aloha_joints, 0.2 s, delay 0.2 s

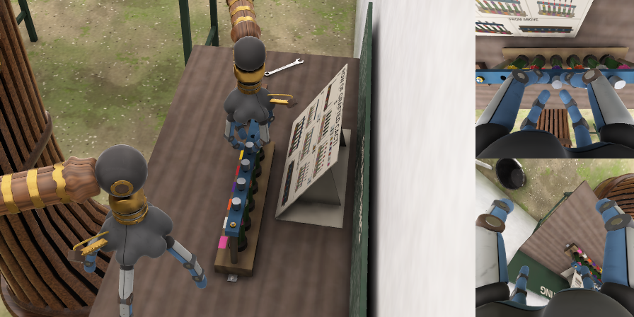R joints 86 94 -82 104 96 -97 -71, 558 -594 380, 0 0 -100, 0 100 0, 195, tips 0 -110 179, 109 0 179, 0 109 179, -109 0 179. L joints 19 90 -97 93 -91 82 29, 673 -39 228, 0 0 -100, 70 -71 0, 37, tips 0 28 179, 28 0 179, 0 -28 179, -28 0 179. Torso joints 414. Base. Camera 858 -1196 1328, -13 69 -71, 99 17 -2
[0.330, 1.571, -1.700, 1.627, -1.580, 1.439, 0.507, 0.19, 0.000, 0.028, 0.179, 0.028, 0.000, 0.179, 0.000, -0.028, 0.179, -0.028, 0.000, 0.179, 1.504, 1.646, -1.425, 1.817, 1.679, -1.691, -1.246, 1.00, 0.000, -0.110, 0.179, 0.109, 0.000, 0.179, 0.000, 0.109, 0.179, -0.109, 0.000, 0.179, 0.414, 0.000, 0.000, 0.000]

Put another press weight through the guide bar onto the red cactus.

[0.495, 1.586, -1.684, 1.753, -1.578, 1.456, 0.467, 0.19, 0.000, 0.028, 0.179, 0.029, 0.000, 0.179, 0.000, -0.029, 0.179, -0.028, 0.000, 0.179, 1.504, 1.645, -1.426, 1.817, 1.677, -1.690, -1.245, 1.00, 0.000, -0.110, 0.179, 0.109, 0.000, 0.179, 0.000, 0.109, 0.179, -0.109, 0.000, 0.179, 0.415, 0.000, 0.000, 0.000]
